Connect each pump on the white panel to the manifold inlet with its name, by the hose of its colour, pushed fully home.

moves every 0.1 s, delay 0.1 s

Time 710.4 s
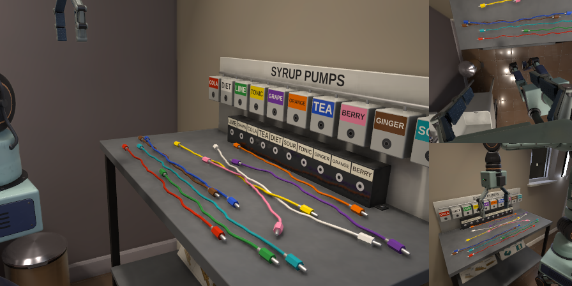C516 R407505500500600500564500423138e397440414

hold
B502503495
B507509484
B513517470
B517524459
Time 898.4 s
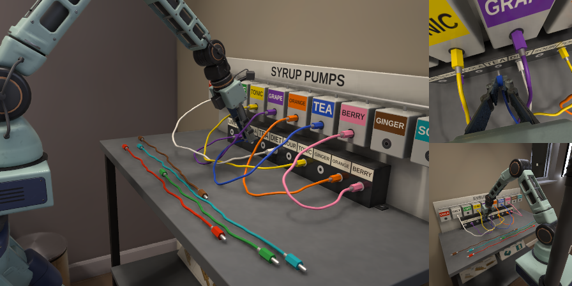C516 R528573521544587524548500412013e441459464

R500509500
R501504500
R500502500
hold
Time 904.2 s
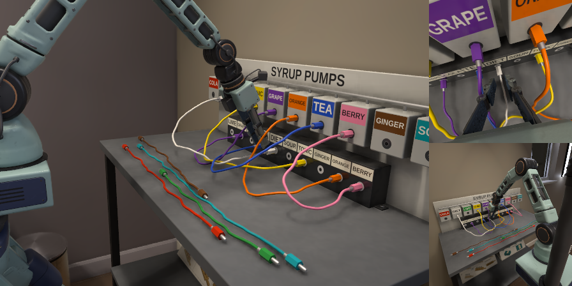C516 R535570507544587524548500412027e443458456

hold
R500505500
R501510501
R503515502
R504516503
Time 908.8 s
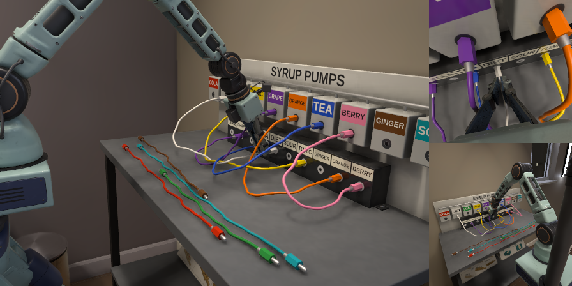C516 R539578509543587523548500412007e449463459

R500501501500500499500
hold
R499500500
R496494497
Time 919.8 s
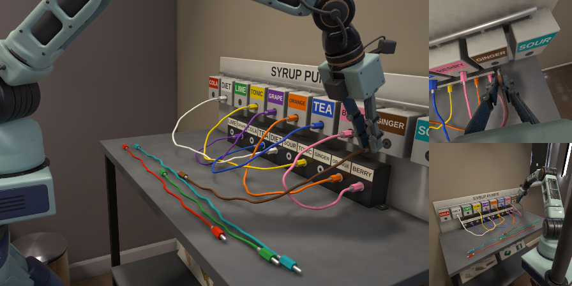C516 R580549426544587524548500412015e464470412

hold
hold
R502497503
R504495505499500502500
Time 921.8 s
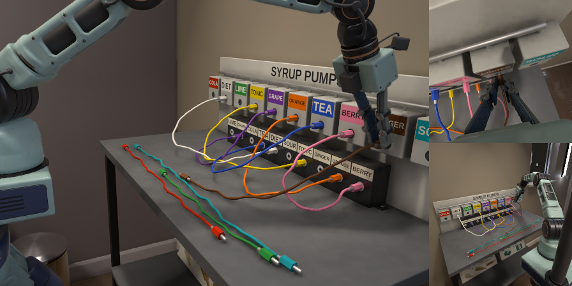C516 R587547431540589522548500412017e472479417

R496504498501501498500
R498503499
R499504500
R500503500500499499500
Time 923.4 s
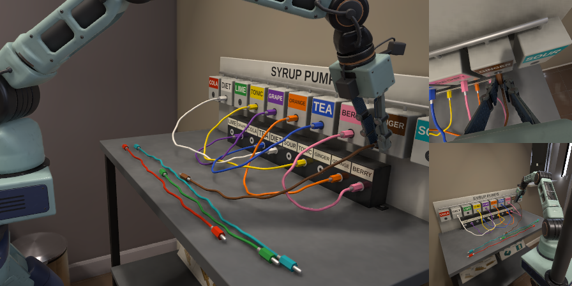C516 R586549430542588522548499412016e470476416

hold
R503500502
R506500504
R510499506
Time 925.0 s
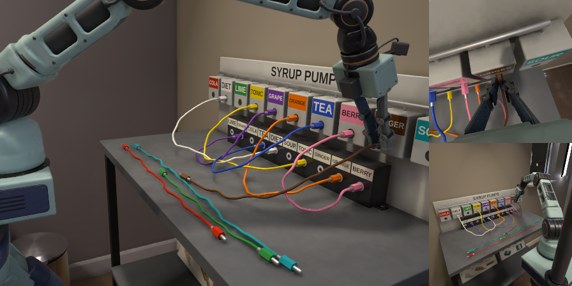C516 R587549431541588522548500412015e472479417

R500500500500500499512
R498499499
R494493497
R488487496
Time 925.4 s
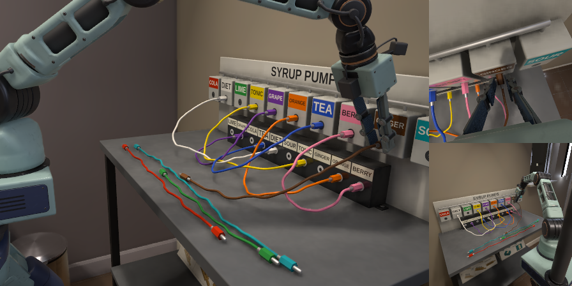C516 R587549431541588522548500412028e471478416

R480483498501497500500
R472483501501492500500
R467489506500487500500
R464497512500483501500
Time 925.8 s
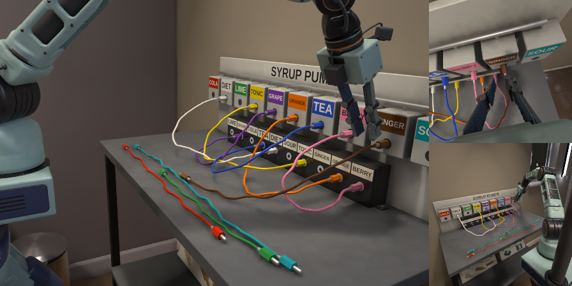C516 R577542431541588526555500416028e463469414

R463503515500481501500
R463505514500481501500
R463506515501481500500
R464508515501481500500
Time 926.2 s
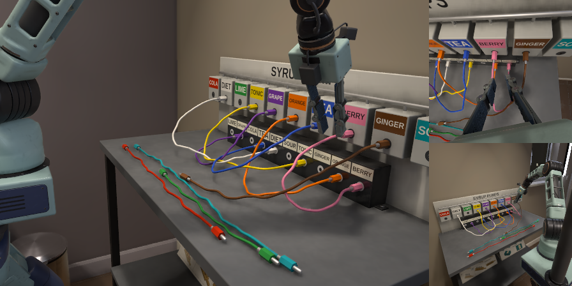C516 R561543437532588536576499434027e455462410

R465509514500482501500
R465509515500482501500
R465510515500482501500
R465510515501481501500
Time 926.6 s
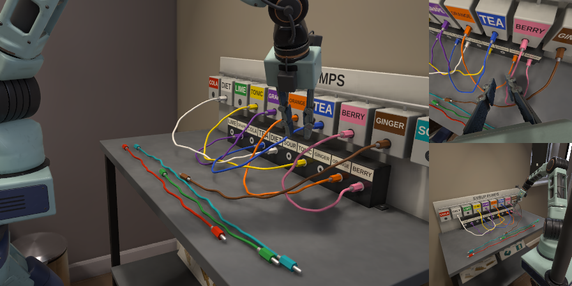C516 R545547444521588543591499458027e449458407

R466510515501482501500
R466511514500482501500e495498493
R466511515500481500500
R466512515501481500500
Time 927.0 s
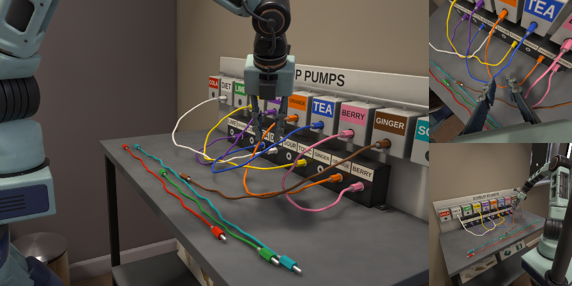C516 R530552451508587548599500484027e446456405

R466512515501482501500
R466512515500482501500
R467512515500482500500
R466512516500482500500
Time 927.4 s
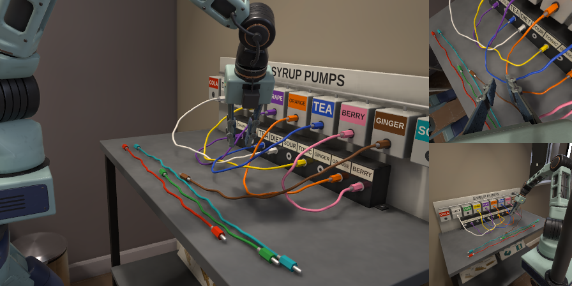C516 R515557458494587549599500512027e445456404

R465513516500481501500
R466513516500482501500
R467513516501482501500
R468512515501482500500
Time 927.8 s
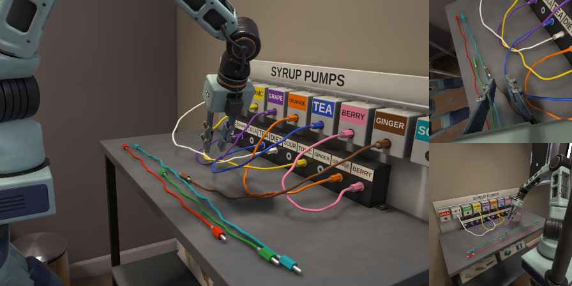C516 R501563465481587546592500538027e445456405

R471514513500484500500
R476516511500486501500
R486515508500490501500
R495513503500495500500
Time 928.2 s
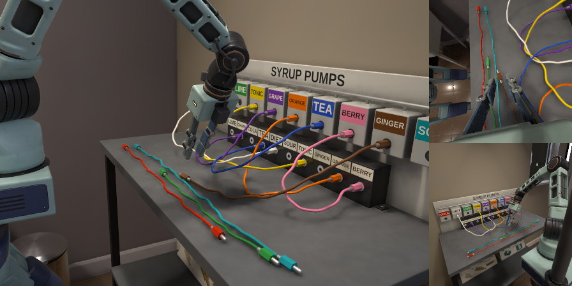C516 R489569471470587540581500559027e448458406

R498509501
R499504500
hold
hold
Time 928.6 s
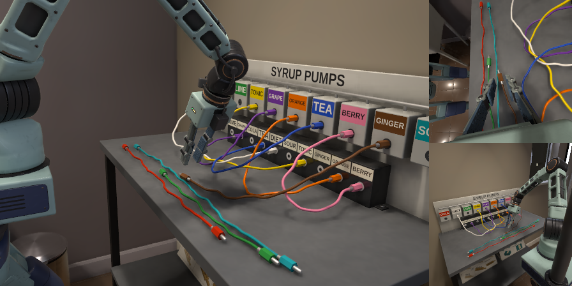C516 R488573471470587540579500561027e451459406

R496505503501499501493
R492511507502497502500
R492518508502497502500
R493522507502497501500
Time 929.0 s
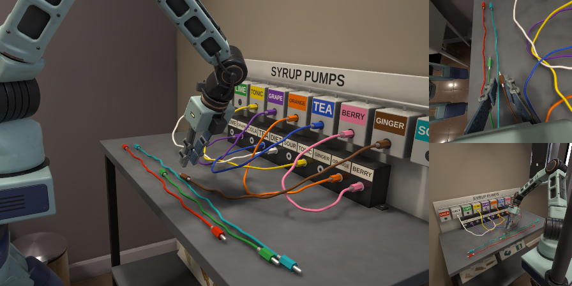C516 R486576473467585540578500563021e453461406

R495519504
R498514501
R500510499
R501507500
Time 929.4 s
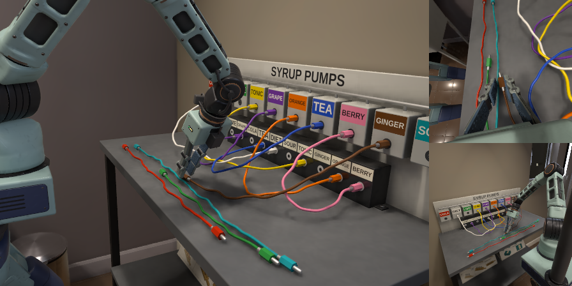C516 R485583474466584541576500565020e458466405

R504503503
R506501506
R507501507
R507501506
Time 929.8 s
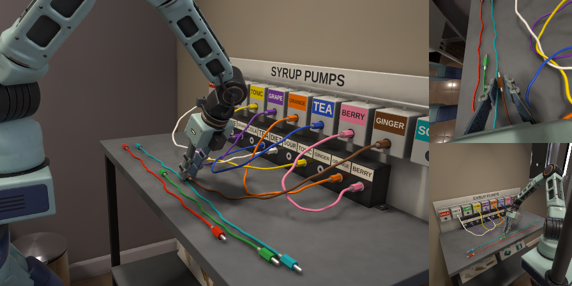C516 R486585476466585541576500565021e460467406

R505501504
hold
hold
hold
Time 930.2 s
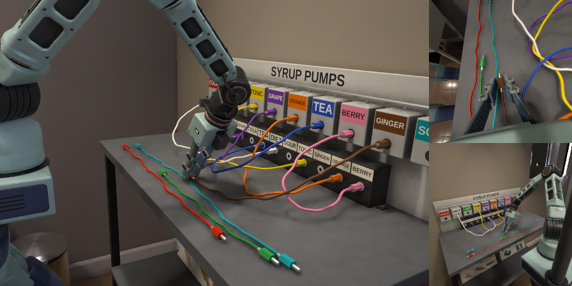C516 R488585477465584541576500565021e461468407

R503500499500500500500
R504501497
R503503497
R501504498
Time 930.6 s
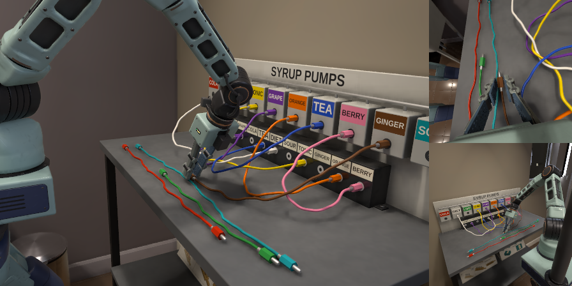C516 R489585477465584541576500565021e462469407

R501505499
R501506499500500500479
hold
hold
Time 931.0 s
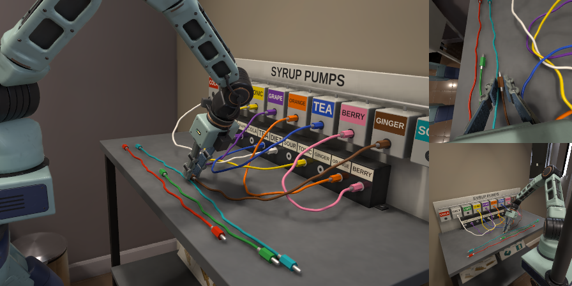C516 R488585476464584541576501565016e462469406

hold
hold
hold
hold
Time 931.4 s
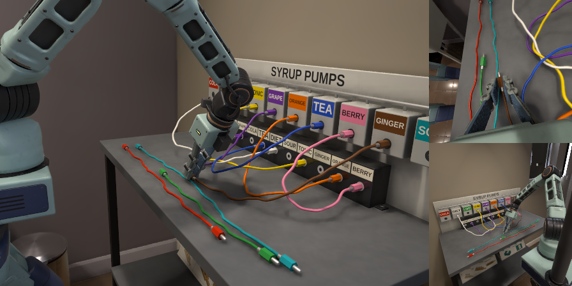C516 R488585476464584541576501565014e462470406

hold
R506499497500501498500
R510491493500503498500
R510482491500507499500
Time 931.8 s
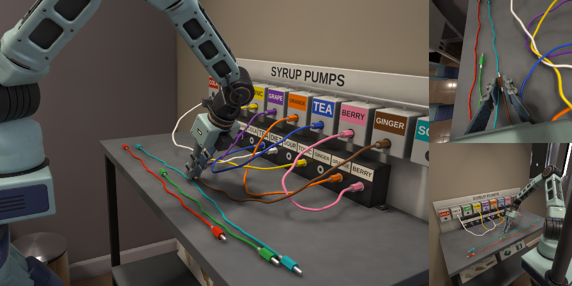C516 R490584475466584541577500564013e462469406

R510477490499512500500
R512475491499515500500
R515474492500517500500
R517474493500518500500
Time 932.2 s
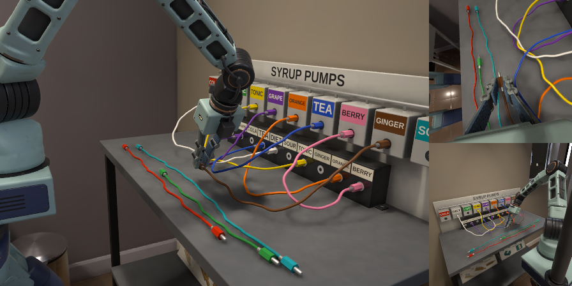C516 R495574471475585546588500548013e454463404

R518476494500518500500
R520478495500518500500
R522479495500518500500
R524482495500518500500
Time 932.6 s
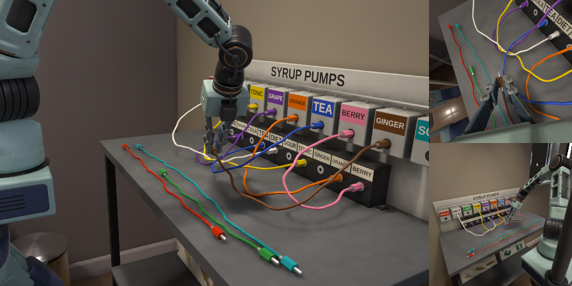C516 R503564469488585551597500523013e445456404

R526483495499518500500
R526484494499518500500
R525485495500518500500
R527486495500519499500
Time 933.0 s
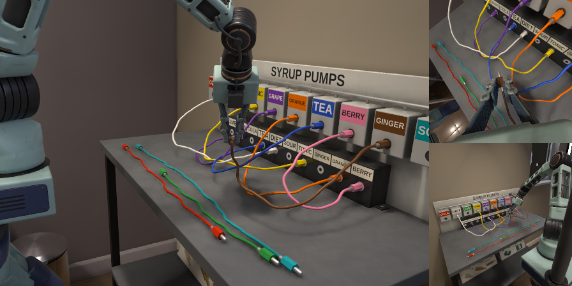C516 R514556466502586552600500495013e441453407

R527487495499518500500
R527487495499518500500
R527488495500518500500
R528488494500518499500
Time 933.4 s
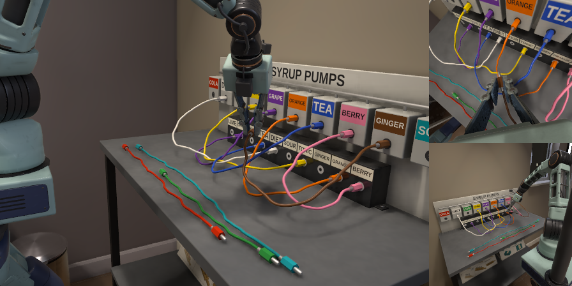C516 R526551464516586549595501468013e439451410

R527489495499518499500
R528489495499518500500
R528490495499518500500
R529490495500518500500
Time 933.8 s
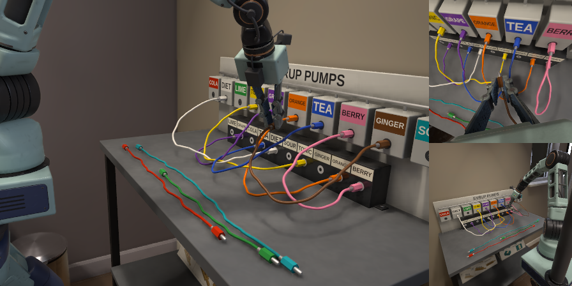C516 R538545461528586542583500444013e440451414

R529490496500518500500
R529492496499518500500
R529495496499518499500
R529501497500518499500
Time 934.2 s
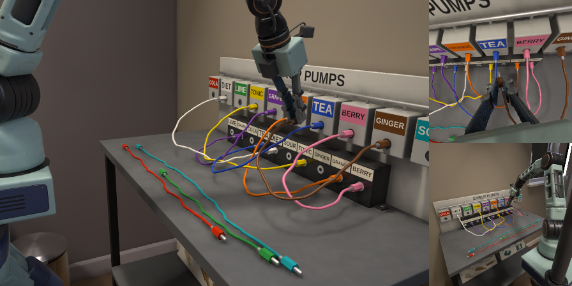C516 R551542459538587532565500424013e443452419

R528510498500517500500
R521529501500511500500
R511544503
R502550506500501499500
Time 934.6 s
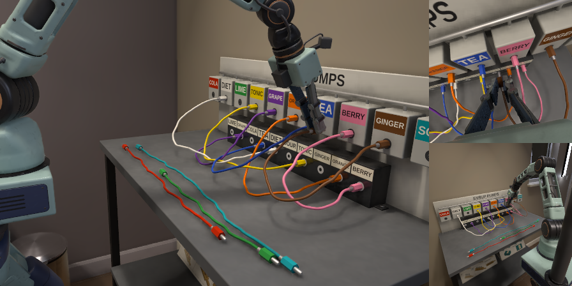C516 R561550459543587524548501412013e450456425

R496550510
R491542514
R490535516
R493525512
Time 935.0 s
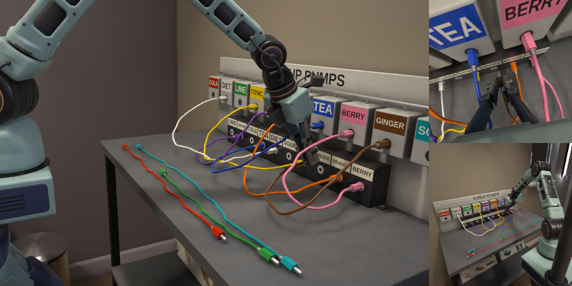C516 R560570463544586524547500412013e457462427

R496517508
R498509503
R499504501
hold
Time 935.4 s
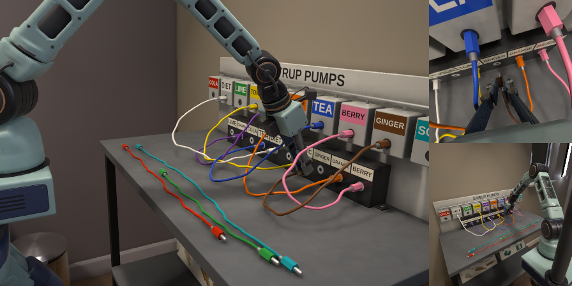C516 R558576466544587524548500412013e460464429

hold
hold
R504500502500499500500
R508500504
R510500504499499500500
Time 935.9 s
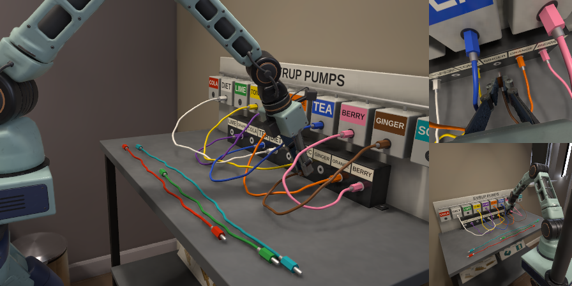C516 R559577467544586524548500412013e461465429

R509500504499499500500
R508500504
R506500503
R505500503
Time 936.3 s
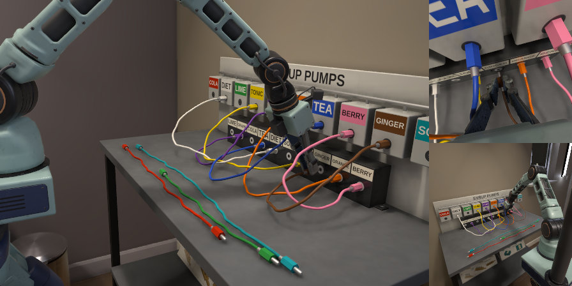C516 R563577468543587525550500413013e463467430

R505500503
R507500503
R507500505
R510500506
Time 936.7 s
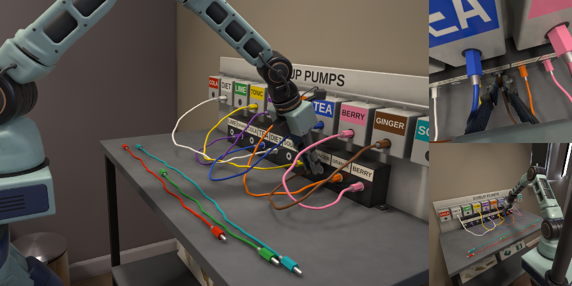C516 R564576469543587525550500413013e464469431

R511500507
R514499509
R514499509
R517498510
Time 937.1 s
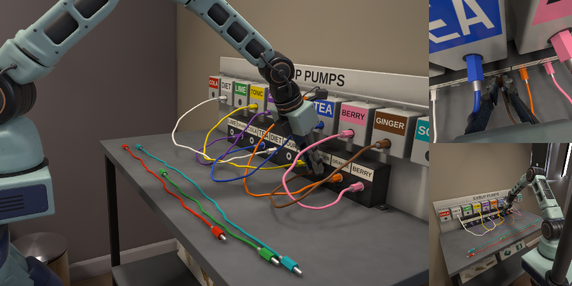C516 R566577470544587524550499413013e465470432

R519498512
R519498512
R517498511
R513499508
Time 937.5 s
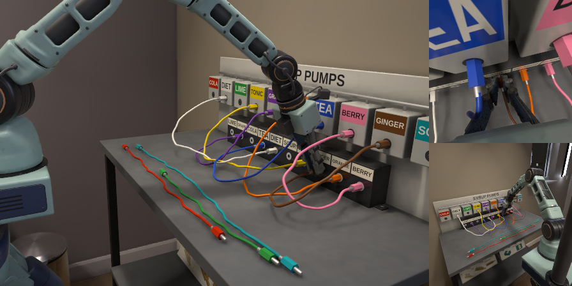C516 R567577470542588522549499413013e466471434

R509499506
R506499505
R505499504
R505499504
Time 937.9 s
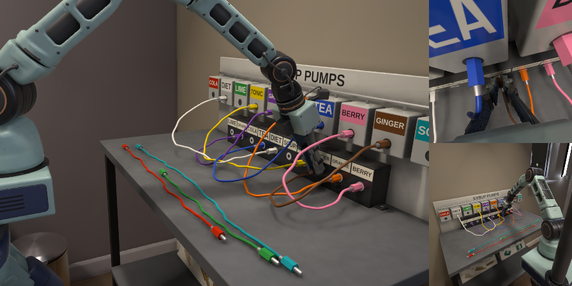C516 R567577470543587523549499413013e465470433

hold
hold
R502499503501500500510
R499500501500500500507
R493501497
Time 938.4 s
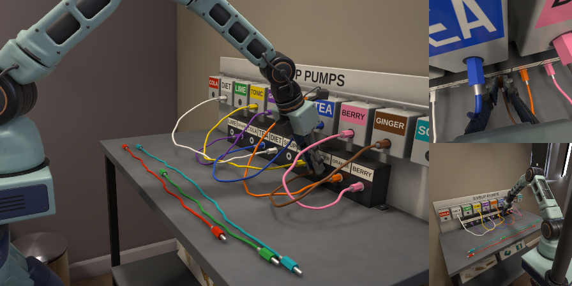C516 R567577470544587524550498413018e465470433

R487503493501500501500
R484504492
R485504492501500501500
R491502495
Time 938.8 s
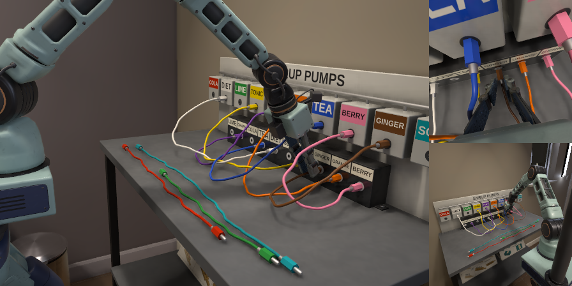C516 R561578468544587525550499413021e463467430

hold
hold
R500500499500500500479
hold
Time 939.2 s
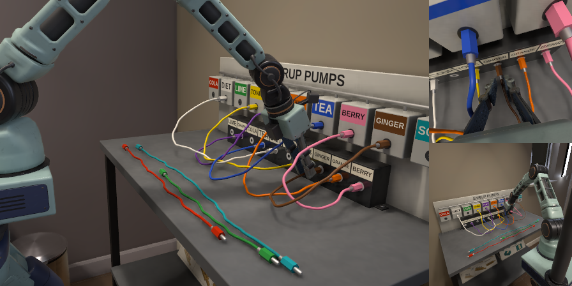C516 R560578467543587525550500413021e462466429

hold
hold
hold
hold
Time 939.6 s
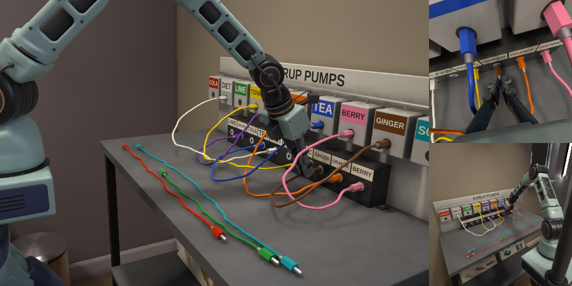C516 R560578467543587525550500413007e462466428

R500500501
R504499503
R508499505
R512499507
